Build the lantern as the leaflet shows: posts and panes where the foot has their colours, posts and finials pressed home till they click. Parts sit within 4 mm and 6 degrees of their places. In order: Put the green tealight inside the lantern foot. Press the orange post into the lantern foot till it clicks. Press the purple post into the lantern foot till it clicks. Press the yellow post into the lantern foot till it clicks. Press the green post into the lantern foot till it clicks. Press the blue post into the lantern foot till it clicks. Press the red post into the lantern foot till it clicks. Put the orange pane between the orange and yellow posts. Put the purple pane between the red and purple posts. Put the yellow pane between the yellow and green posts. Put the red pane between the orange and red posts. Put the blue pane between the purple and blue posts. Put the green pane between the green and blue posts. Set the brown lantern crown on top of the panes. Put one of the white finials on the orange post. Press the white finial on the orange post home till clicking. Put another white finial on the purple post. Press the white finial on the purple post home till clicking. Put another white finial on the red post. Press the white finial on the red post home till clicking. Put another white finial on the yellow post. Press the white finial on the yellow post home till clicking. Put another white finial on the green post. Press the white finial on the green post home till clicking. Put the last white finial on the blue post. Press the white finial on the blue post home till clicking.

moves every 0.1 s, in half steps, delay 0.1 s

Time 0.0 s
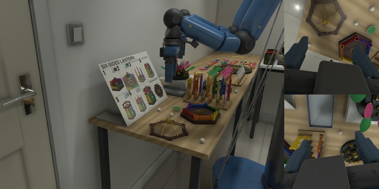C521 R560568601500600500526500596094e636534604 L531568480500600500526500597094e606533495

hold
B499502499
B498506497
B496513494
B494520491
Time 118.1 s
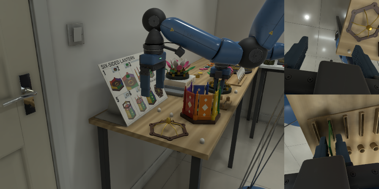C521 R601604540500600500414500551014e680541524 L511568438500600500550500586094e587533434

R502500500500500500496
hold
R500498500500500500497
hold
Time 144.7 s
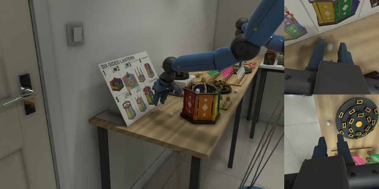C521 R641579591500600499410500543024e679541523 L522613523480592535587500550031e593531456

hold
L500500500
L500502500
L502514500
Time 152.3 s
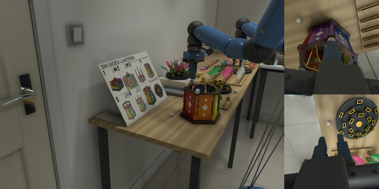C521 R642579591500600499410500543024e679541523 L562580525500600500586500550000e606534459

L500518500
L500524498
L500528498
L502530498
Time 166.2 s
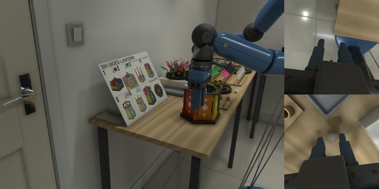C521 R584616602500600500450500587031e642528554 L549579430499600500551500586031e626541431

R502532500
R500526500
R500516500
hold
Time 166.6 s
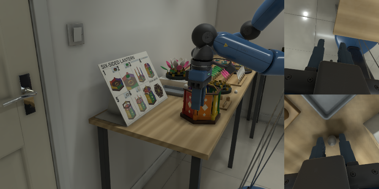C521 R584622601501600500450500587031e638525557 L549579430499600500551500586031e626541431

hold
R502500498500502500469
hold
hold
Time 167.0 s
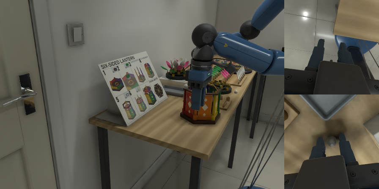C521 R584622601500600500451500587031e638525557 L549579430499600500551500586031e626541431

hold
hold
hold
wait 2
R500484500
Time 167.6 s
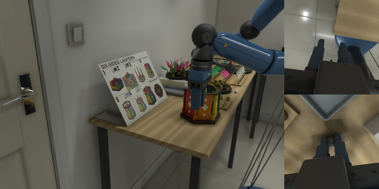C521 R584622601500600500451500587016e638525557 L549579430499600500551500586031e626541431

R500464498
R500442490
R501428475
R499424455
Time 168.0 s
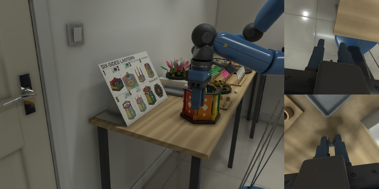C521 R584615601500600500451500587016e642528553 L549579431500600500551500586031e626541431

R499430435
R498440419
R498448411
R497456405
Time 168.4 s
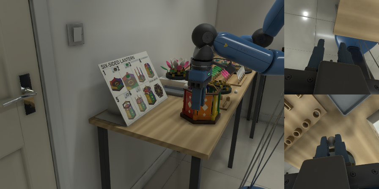C521 R584600588500600501451500587016e650534543 L549579430499600500551500586031e626541431

R497464403
R498466400
R498466398
R498468398
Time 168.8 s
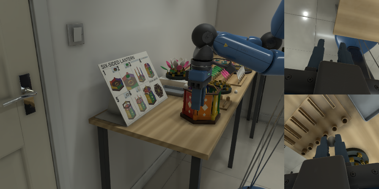C521 R583591567500600501451500587016e656537534 L549579430500600500551500586031e626541431

R498468400
R498468400
R496468401
R496468399500500500500
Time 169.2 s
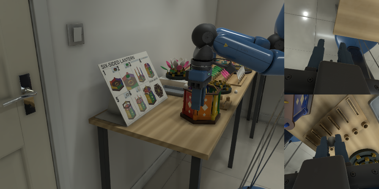C521 R583584545500600501451500587016e660539528 L549579430499600500551500586031e626541431

R498468398
R498468400499500504500
R496468401497500507500
R498470398
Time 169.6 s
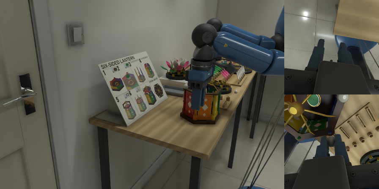C521 R582577523499600501451498587016e660539524 L549579430500600500551500586031e626541431

R498476398
R497488403
R496504411498498498500
R496524431499500496500
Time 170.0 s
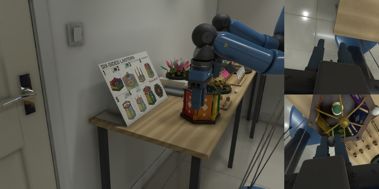C521 R582572501497600501451498587016e657538519 L549579430499600500551500586031e626541431

R498536451499500496500
R501538473499500496500
R500534490
R500520498
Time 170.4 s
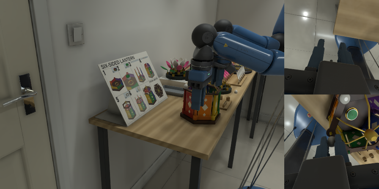C521 R582579490500600501451500587016e655537516 L549579430499600500551500586031e626541431

hold
R500500500
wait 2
R500506500
R500512500500498500500
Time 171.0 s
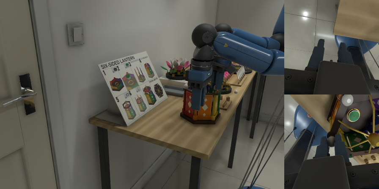C521 R582581490500600500451500587016e655537516 L549579430499600500551500586031e626541431

R502516500
R502516500
R500514500
R500512500
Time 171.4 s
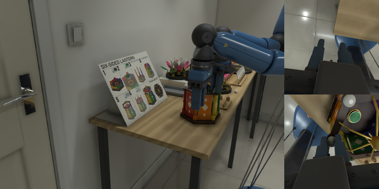C521 R582585490501600501450500587016e656537516 L549579430499600500551500586031e626541431

R500508500
hold
hold
R500504498500500500511
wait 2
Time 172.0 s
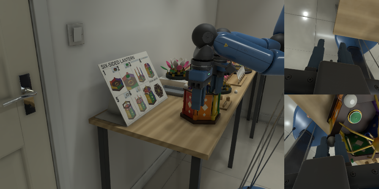C521 R582586490500600501450500587016e656537516 L549579430499600500551500586031e626541431

hold
hold
hold
R500486500 L500498500
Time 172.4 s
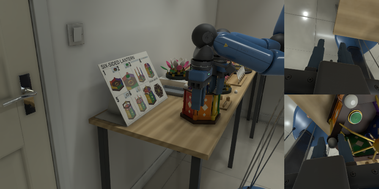C521 R582586489501600500450500587027e656538516 L549579430500600500551500586031e626541431

R500464502
R500460502
hold
R500496500
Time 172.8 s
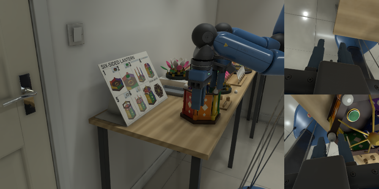C521 R582580490500600500450500587027e655537516 L549578430499600500551500586031e626541431

hold
R500500500500500500473
hold
hold
hold
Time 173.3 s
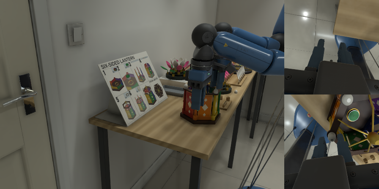C521 R582580490500600500450500587010e655537516 L549578430499600500551500586031e626541431

hold
hold
R500504500
R500514500
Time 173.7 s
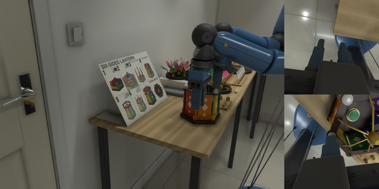C521 R582580490500600500450500587000e655537516 L549578430499600500551500586031e626541431

R502520500
R502522500
R502528500
R502530502
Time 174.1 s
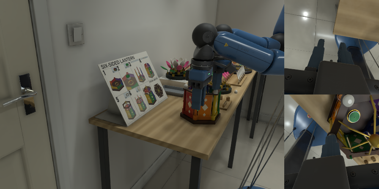C521 R581582490500600500450500587000e655537516 L549578430499600500551500586031e626540431

R502532502
hold
hold
hold
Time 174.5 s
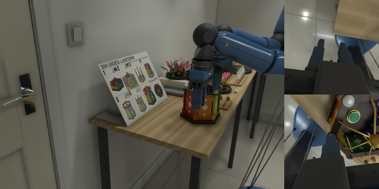C521 R581582489499600500450499587000e655537516 L549578430499600500551500586031e626540431

hold
R505516503
R505500503
R503478505500502498500
R509458514500504500500
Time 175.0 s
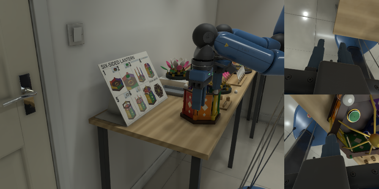C521 R582582490501600501450500587000e655538516 L549579430500600500551500586031e626541431

R523462534500510502500
R538482558500516500531
R548504576500522500500
R554518585500524500500
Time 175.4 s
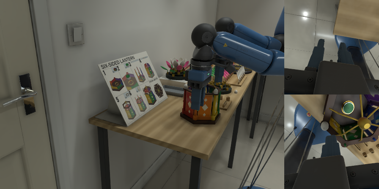C521 R587575499500600500458500591000e663539521 L549578430499600500551500586031e626541431

R554526587500526500500
R552532585500526500500
R552534583502524500500
R554532583502524500500
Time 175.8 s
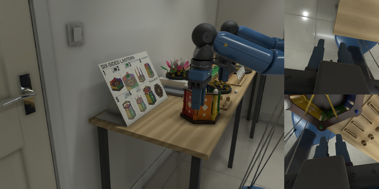C521 R598581516500600500475500597026e675541524 L549578431499600500551500586031e626541431

R554532585502524500500
R554534585502524500500
R552534585502524500500
R552534585502524500500
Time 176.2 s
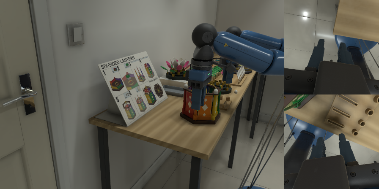C521 R610588534500600500493500600031e688540523 L549578430499600500551500586031e626541431

R552534585502526500500
R552534585502526500500
R552534587502524500500
R552534587502524500500
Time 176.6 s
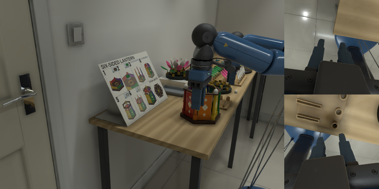C521 R623596555500600500514500599031e692539516 L549578430499600500551500586031e626541431

R552534585502524500500
R552534587502524500500
R552536587502524500500
R550536588502524500500
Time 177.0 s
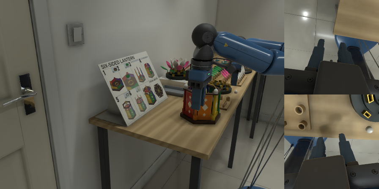C521 R635604574500600500532500595031e686540514 L549578430499600500551500586031e626541431

R550538584502524498500
R546538576502522498500
R532532557502514500500
R517524535502508500500
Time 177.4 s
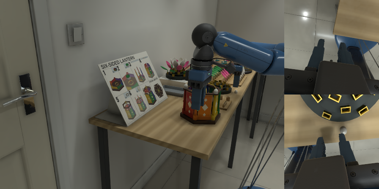C521 R645612591500600500548500588031e680540521 L549578430499600500551500586031e626541431

R507514517
hold
R500498500500500500500
hold
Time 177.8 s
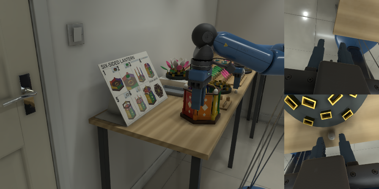C521 R646614594500600500550499587031e679541522 L549578430499600500551500586031e626541431

R500502500
R502516500
R504530497500502500500
R504534497
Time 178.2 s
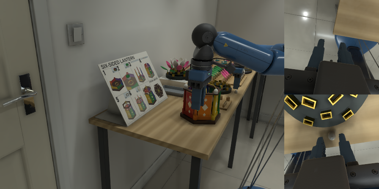C521 R647616594500600500550500587031e679541522 L549578430499600500551500586031e626541431

R502532498
R500518500
hold
hold
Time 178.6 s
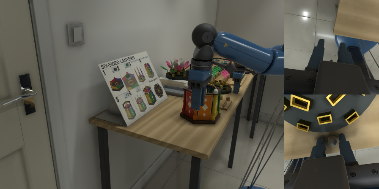C521 R647622593500600500551500586031e678541523 L549578430499600500551500586031e626541431

R500500500500500500469
hold
hold
hold
hold
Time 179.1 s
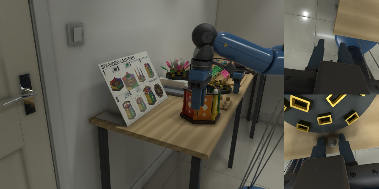C521 R647622593500600500551500586023e678541523 L549578430499600500551500586031e626541431

hold
hold
hold
R500484500
R500466498
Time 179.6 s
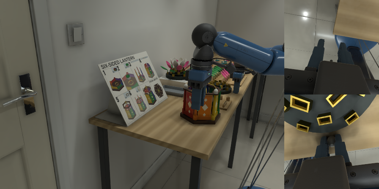C521 R647622593500600500551500586017e678541523 L549578430499600500551500586031e626541431

R493452485
R484446471500498500500
R470444451
R458448433498498500500
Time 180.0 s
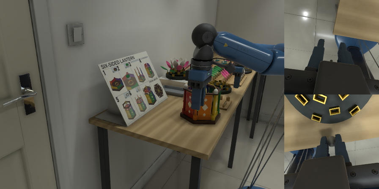C521 R643610587500600501550499587017e682540518 L549578430499600500551500586031e626541431

R452454422498496500500
R447460419
R446466417498496500500
R446470415498496500500
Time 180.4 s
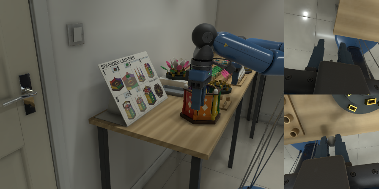C521 R633601572501600501548499588017e687539514 L549578430499600500551500586031e626541431

R446470415498496502500
R446470415498496502500
R446470415498496500500
R444470415498496500500
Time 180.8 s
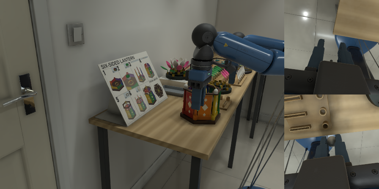C521 R621594552500600501545499589017e693539518 L549578430499600500551500586031e626541431

R444470413498496500500
R444470413498496500500
R446470415498496500500
R446470415
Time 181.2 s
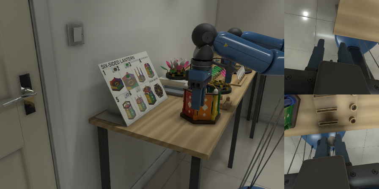C521 R609587533500600501542499591017e687540523 L549578430499600500551500586031e626541431

R444470413498496500500
R444472413
R446478417498496500500
R452484426
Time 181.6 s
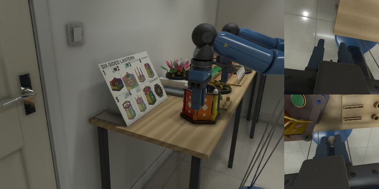C521 R598582517500600500540500591017e678541525 L549578430499600500551500586031e626541431

R465492448
R480500469500498500500
R491504487
R499502496
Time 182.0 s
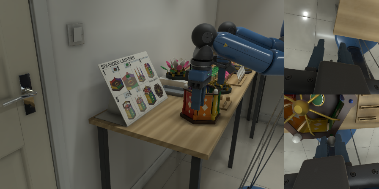C521 R592581507500600501539499592017e668540523 L549578430500600500551500586031e626541431

hold
hold
R500508502
R500516502498500498500
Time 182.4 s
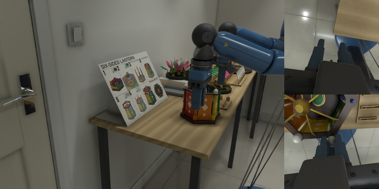C521 R592581507500600500539500592017e668540523 L549578430499600500551500586031e626541431

R500518502
R500516500500500500500
R500516500
R502514500
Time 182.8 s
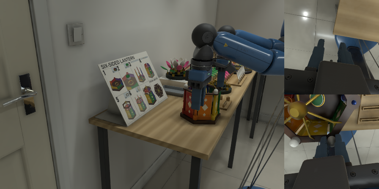C521 R592585507501600500539500592017e669540523 L549578430499600500551500586031e626541431

R500508500
hold
hold
R500504500500500500510 L500500500
hold
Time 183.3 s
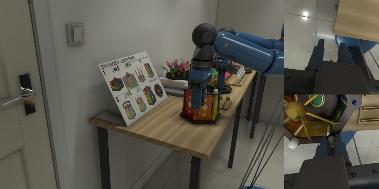C521 R592586507500600500539500592017e669540523 L549578430499600500551500586031e626541431

hold
hold
R500486500
R500464500
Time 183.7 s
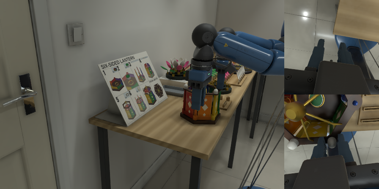C521 R592586507500600500539500592027e669540523 L549578430500600500551500586031e626541431

R500460500
hold
R500496500
hold
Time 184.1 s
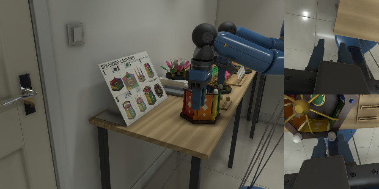C521 R592580507500600500539500592027e668540523 L549578430499600500551500586031e626541431

R500500500500500500473
hold
hold
hold
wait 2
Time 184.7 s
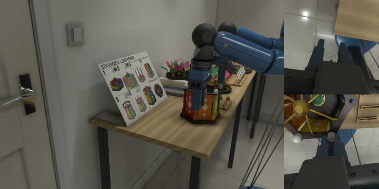C521 R592580507500600500539500592007e668540523 L549578430499600500551500586031e626541431

hold
hold
R500504500
R500514500
R502520500
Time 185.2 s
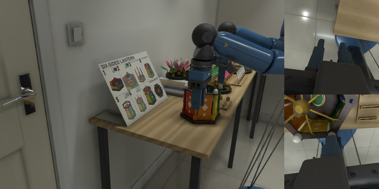C521 R592581507500600500539500592000e668540523 L549578430499600500551500586031e626541431

R502524500
R502528500
R502530502
R502532502
